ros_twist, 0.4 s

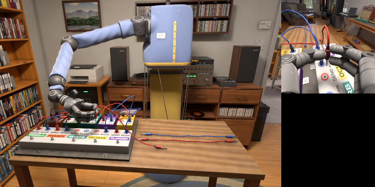R 804 -373 157, 25 93 -26, 97 -26 0, 6, tips 0 -16 159, 15 12 160, -15 13 161. Base. Camera 1542 -36 537, -94 -13 -33, -13 99 -1

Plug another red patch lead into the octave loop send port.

twist: {linear: {x: -0.012, y: -0.008, z: -0.081}, angular: {x: 0.00, y: 0.00, z: 0.00}}
gripper: {position: 0.000}
thumb: {thumb_x: 0.000, thumb_y: -0.011, thumb_z: 0.009}
index: {index_x: 0.000, index_y: 0.007, index_z: 0.004}
middle: {middle_x: 0.000, middle_y: 0.006, middle_z: 0.006}
cmd_vel: {linear: {x: 0.000, y: 0.000}, angular: {z: -0.002}}
